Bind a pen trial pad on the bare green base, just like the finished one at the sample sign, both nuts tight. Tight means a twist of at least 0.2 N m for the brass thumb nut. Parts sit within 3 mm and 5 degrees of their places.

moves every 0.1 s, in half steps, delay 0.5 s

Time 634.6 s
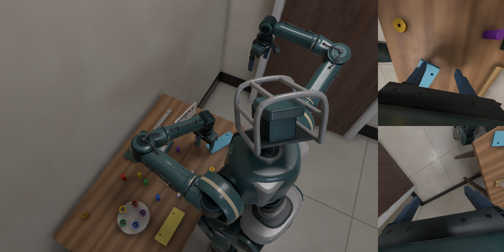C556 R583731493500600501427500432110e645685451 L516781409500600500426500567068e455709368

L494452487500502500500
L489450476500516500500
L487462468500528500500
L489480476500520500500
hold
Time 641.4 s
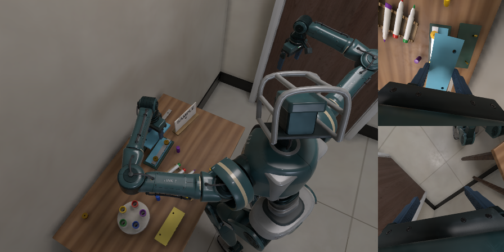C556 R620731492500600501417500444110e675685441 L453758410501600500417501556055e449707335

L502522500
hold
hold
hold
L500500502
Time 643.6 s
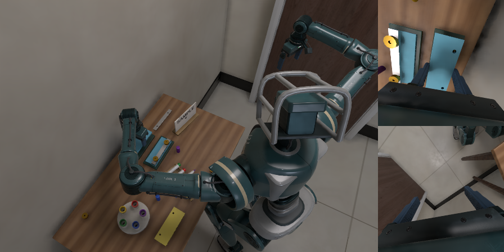C556 R620731492500600501417500444110e675685441 L436779414500600500413500550055e448714340

L500512500
L500512500
L500512500
L500510500
L500510500
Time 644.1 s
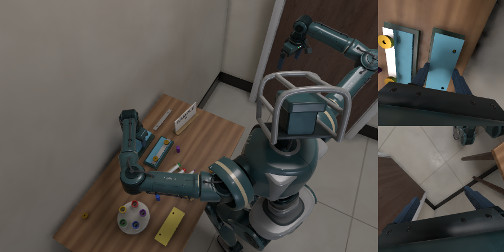C556 R620731492500600501417500444110e675685441 L436781414500600500413500550055e448715340

L500510500
L500512500
L500510500
hold
hold
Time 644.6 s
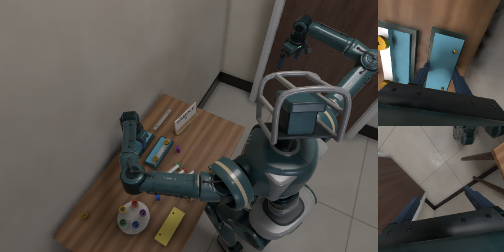C556 R620731492500600501417500444110e675685441 L436785414500600500413500550055e448717341

L500502500500500500514
hold
hold
hold
L500490500
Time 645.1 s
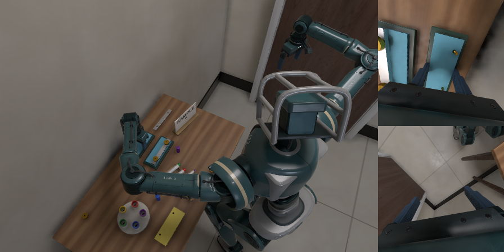C556 R620731492500600501417500444110e675685441 L436787414500600500413500550055e449717341

L500468500
L506446511
L522430532
L540436557500502498500e509468550
L555462577500504500500
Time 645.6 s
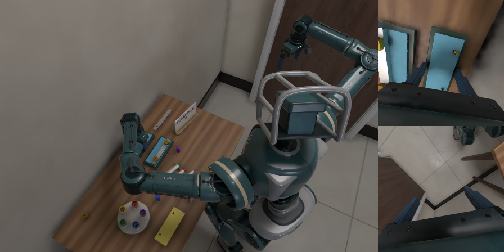C556 R620731492500600501417500444110e675685441 L436787414500600500413500550069e449717341

L563484592500506500500
L566498597498506500500
L567506595500504500500
L565516593502504500500
L554528575500504500500e544508573
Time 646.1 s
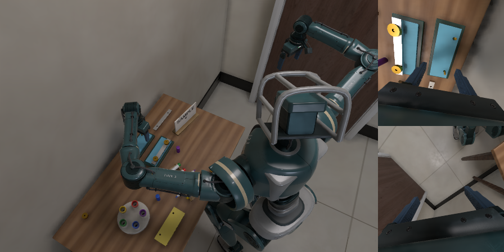C556 R620731492500600501417500444110e675685441 L442772423500600500414500550069e450711350

L533538547e531514547
L513532522e515514520
L503518507
hold
L500500500
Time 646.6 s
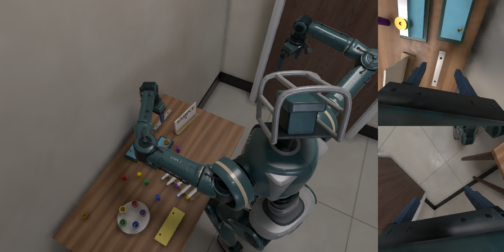C556 R620731492500600501417500444110e675685441 L460774448500600500416500555069e461713375

hold
hold
hold
hold
L498498500
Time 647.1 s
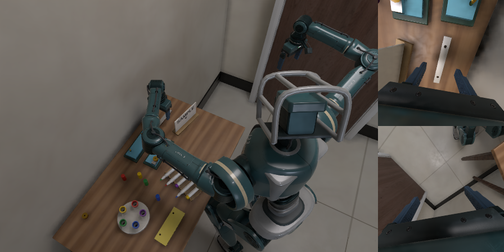C556 R620731492500600501417500444110e675685441 L463779453500600500416500555069e463715378

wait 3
L500522500500500500465
L502544502
L502554502
L500550502
L500530502
L502510500
hold
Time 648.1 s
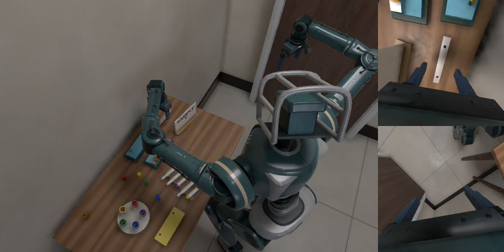C556 R620731492500600501417500444110e675685441 L463782453500600500416500555058e464718378

hold
L500500500500500500476
hold
hold
hold
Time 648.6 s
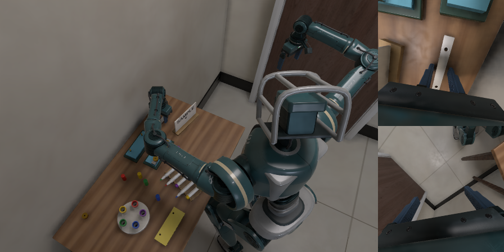C556 R620731492500600501417500444110e675685441 L463790453500600500416500555034e464721379

hold
hold
L500496500
L500476500
L498450498
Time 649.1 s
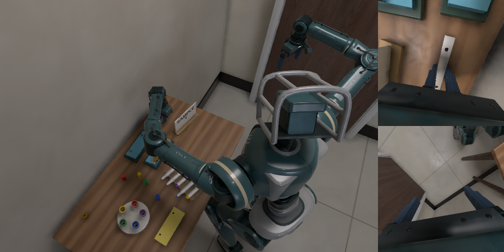C556 R620731492500600501417500444110e675685441 L463790453500600500416500555019e464721379

L490424484
L476414468500498500500e475452462
L457436439500496500500e461462434
L440466412500496500500e453480410
L432488401500494498500e456490404
L430498399
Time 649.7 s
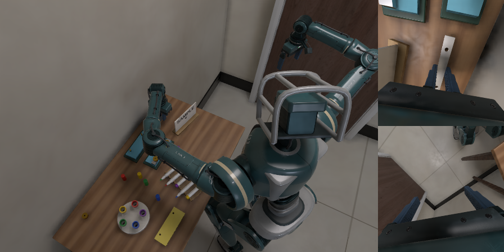C556 R620731492500600501417500444110e675685441 L462780452500600500417500555019e462717377

L432506401498496500500
L437516408498496500500
L453526432500496500500
L473530462
L488520484
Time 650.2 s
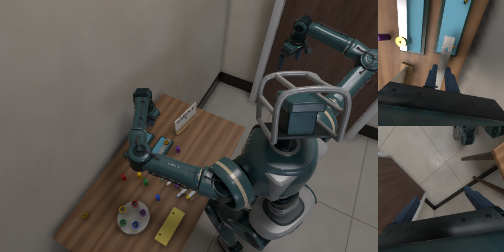C556 R620731492500600501417500444110e675685441 L447771429500600501414500552019e451711354

L497508495
hold
hold
L498500502
L493502503
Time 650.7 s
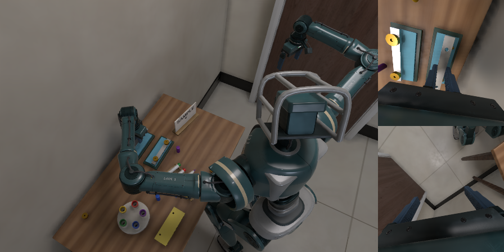C556 R620731492500600501417500444110e675685441 L436777414500600501413500549019e448714340

L493504505498500500500
L491504507
L491504507
L491504505
L491504505
L493504505
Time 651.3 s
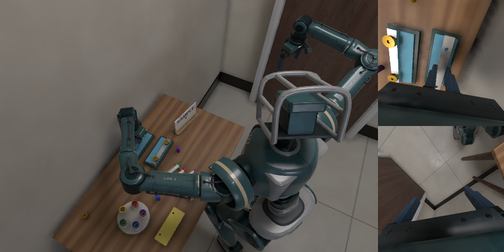C556 R620731492500600501417500444110e675685441 L435778415500600500413501549019e449715341

L497508504
L500510500
L500512500
L500510500
L500510500e502498502
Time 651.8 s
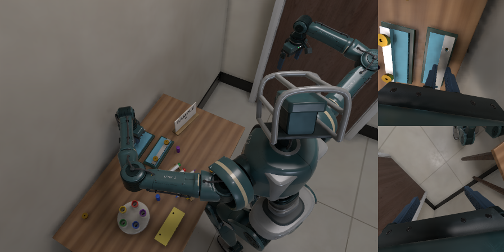C556 R620731492500600501417500444110e675685441 L432779416500600500413501549019e449715343

L500510500e499498504
L500510500e504500503
L500512500
L500508500
L500504500
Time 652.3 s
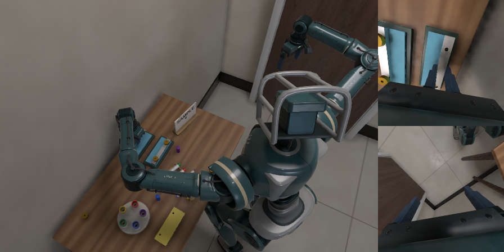C556 R620731492500600501417500444110e675685441 L432782416500600500413501549019e449716343

hold
hold
hold
L500502500498500500520
hold
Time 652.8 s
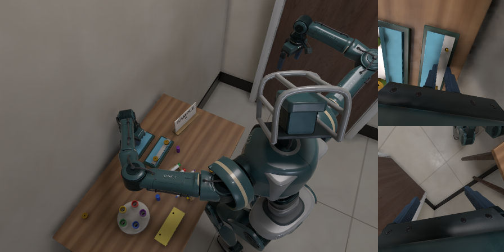C556 R620731492500600501417500444110e675685442 L432784416500600500413500549019e449716344

L500500500
hold
L500496500
L500478500
L506456499
L537442495502492500500
L572442491500480500500
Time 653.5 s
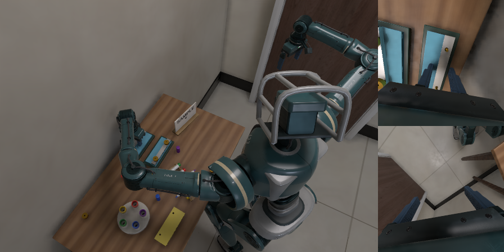C556 R620731492500600501417500444110e675685441 L432784416500600499413501549039e449716344

L599460485500456500500
L616482483500430500500e499482478
L622494482498418498500
L624496482498414498500
L624498482500414498500
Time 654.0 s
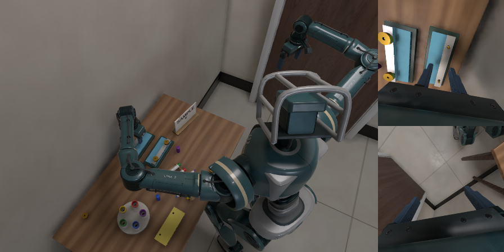C556 R620731492500600501417500444110e675685442 L438775415500600500411500545039e449712341

L624498482500414498500
L624498482498414498500e506488539
L624498482498414498500e509486550
L624498482500416498500e513484559
L620498484500418498500
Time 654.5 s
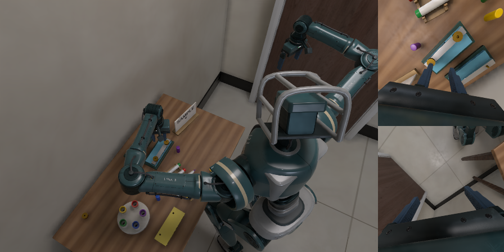C556 R620731492500600501417500444110e675685441 L469770410500600499402499479039e449710339

L618498483500420498500
L618498483500424498500
L597498484500444498500
L571498488500470498500
L539500494
